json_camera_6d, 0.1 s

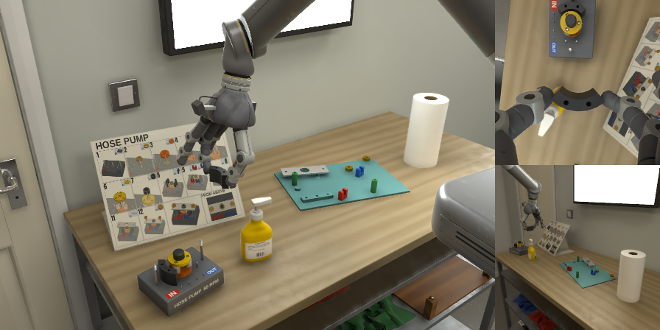R -59 11 1009, -19 94 28, -67 -33 66, 56, tips 0 -41 176, 30 95 177, 0 39 178, -30 95 176. Base. Camera 1535, -1 -89 -46
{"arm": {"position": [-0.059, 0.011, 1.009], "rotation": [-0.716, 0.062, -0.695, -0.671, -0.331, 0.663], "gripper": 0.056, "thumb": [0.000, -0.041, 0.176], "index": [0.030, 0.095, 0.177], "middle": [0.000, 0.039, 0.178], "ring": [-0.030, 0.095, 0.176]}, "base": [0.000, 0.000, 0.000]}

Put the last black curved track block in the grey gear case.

{"arm": {"position": [-0.087, 0.046, 0.983], "rotation": [-0.716, 0.059, -0.696, -0.672, -0.332, 0.663], "gripper": 0.042, "thumb": [0.000, -0.016, 0.169], "index": [0.030, 0.095, 0.177], "middle": [0.000, 0.003, 0.166], "ring": [-0.030, 0.095, 0.176]}, "base": [0.000, 0.000, 0.000]}
